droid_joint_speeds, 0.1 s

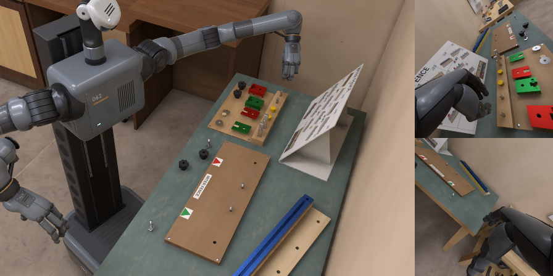R joints -49 63 69 139 103 -77 -9, 339 -420 183, 0 0 -100, 91 42 0, 96, tips 17 -13 122, 29 106 123, 6 107 125, -18 107 121. L joints -2 80 32 59 104 -102 -72, 370 694 133, 0 -2 -100, -72 70 -1, 16, tips 18 -32 122, 25 -64 124, 6 -65 123, -13 -40 66. Torso joints 627. Camera 1068 -648 1179, -45 55 -70, 74 67 6

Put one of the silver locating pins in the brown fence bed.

[0.00, -0.01, 0.00, 0.00, 0.00, 0.00, -0.01, 0.00, 0.000, 0.000, 0.000, 0.000, 0.000, 0.000, 0.000, 0.000, 0.000, 0.000, 0.000, 0.000, -0.05, -0.24, -0.09, -0.01, -0.13, 0.19, -0.20, 0.73, 0.000, 0.000, 0.000, 0.000, 0.000, 0.000, 0.000, 0.000, 0.000, 0.000, 0.000, 0.000, 0.001]
